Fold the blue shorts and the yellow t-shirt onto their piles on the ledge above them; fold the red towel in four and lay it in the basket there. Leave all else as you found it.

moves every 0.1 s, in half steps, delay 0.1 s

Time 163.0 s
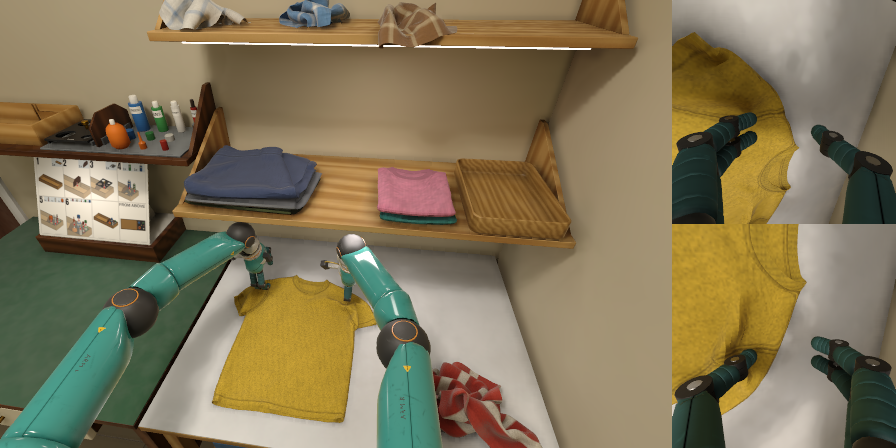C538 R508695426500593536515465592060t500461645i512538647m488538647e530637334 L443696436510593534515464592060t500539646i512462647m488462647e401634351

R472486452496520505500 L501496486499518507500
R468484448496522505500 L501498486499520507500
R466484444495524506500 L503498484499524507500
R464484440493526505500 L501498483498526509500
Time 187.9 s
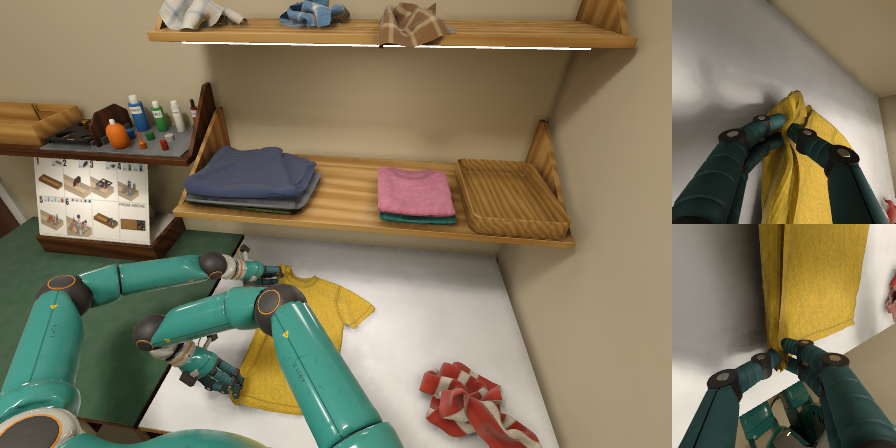C538 R439698348558581492580441489000t500490645i512504647m488505647e475624344 L450696434557567548580441489000t500511646i512494648m488494647e362636362

R480510502499500494500 L479518504495504496500e491504495
R482510500499500494500 L481518505495504496500e493506496
R483508502499498494500 L483516505497502495500e493510496
R483508502 L485514503498502496500
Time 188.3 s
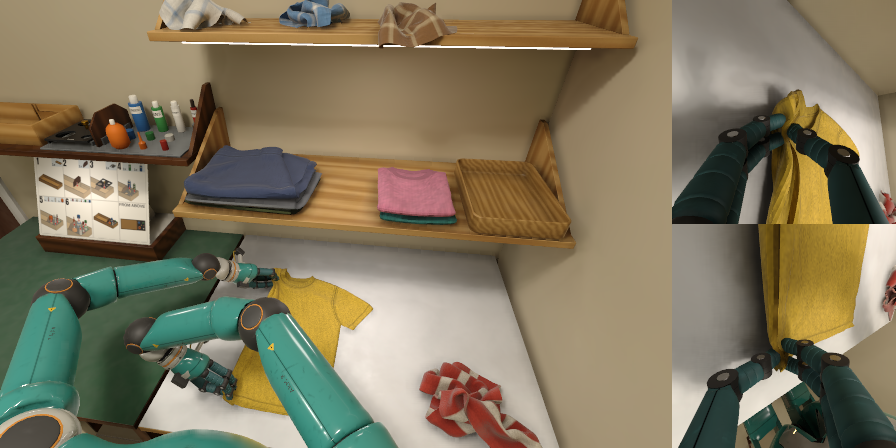C538 R435701348562578491578438489000t500490645i512504647m488505647e468629340 L446701434560567544577438490000t500511646i512494648m488494647e360638361

R486506501500500497500 L486510504498502496500
R489506501498500496500 L489512501497502497500
R493504499500500497500
hold
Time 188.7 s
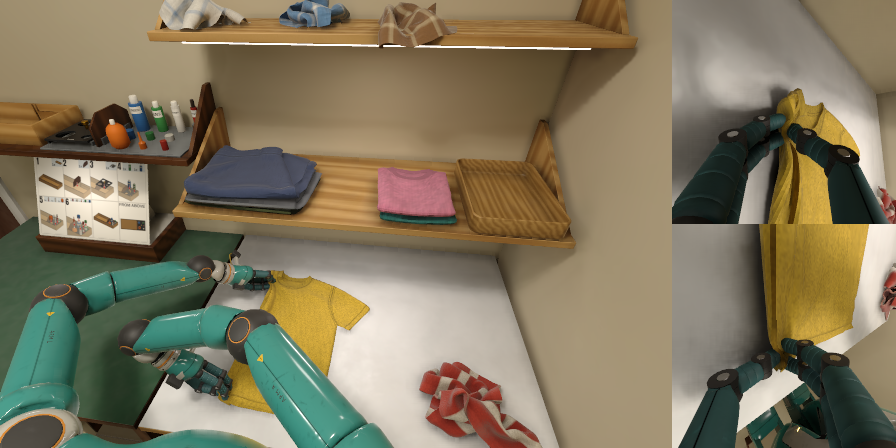C538 R432702349564577491576436490000t500490645i512504647m488505647e463632337 L443703435562566542576436489000t500511646i512494648m488494647e359641360

L500500500
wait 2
Rt500524486i500480489m500481489 Lt500471483i500524486m500521488
Rt500511493i500495495m500495495 Lt500486491i500509493m500507494
R499500502t500490499i500515499m500514499 Lt500508498i500488498m500487499
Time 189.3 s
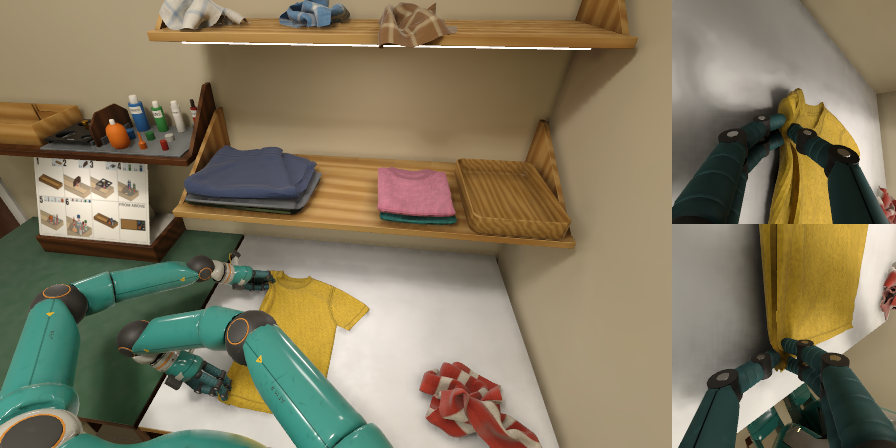C538 R432702349564577491576436490000t500490645i512504647m488505647e463633336 L443703434562566542576436489000t500511646i512494648m488494647e358641360

Rt500480501i500520500m500522500 Lt500519499i500478499m500479500
R500500500t500477502i500525501m500524501 Lt500521501i500476500m500476501
Rt500486501i500516501m500515501 Lt500514501i500484500m500484501
Rt500488501i500508500m500506500 Lt500505500i500494500m500487501
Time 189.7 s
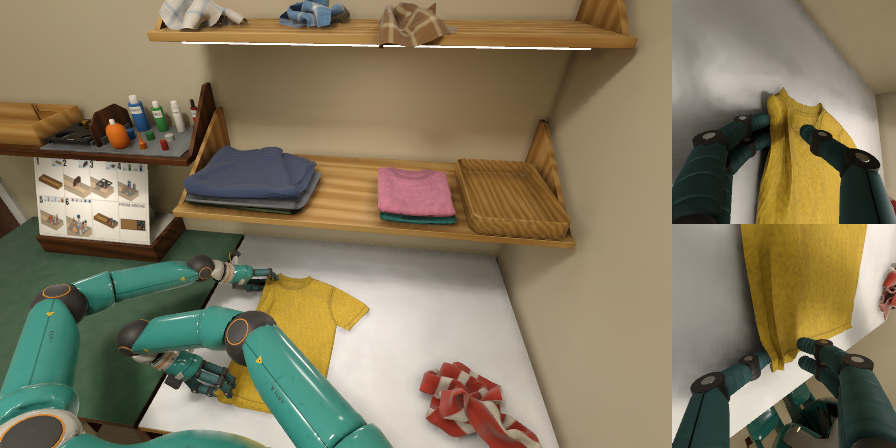C538 R432701349564576491576435490032t500477644i512525647m488526646e463633336 L444702435562566542576436489036t500529645i512473647m488478646e358641360

Rt500489502i500502500m500501500 Lt500501500m500488501
Rt500488503 Lt500499500m500487501
R499502502t500486503 Lm500486501
Rt500485503 L496506499m500486502
R497502500t500485503 Lm500485502
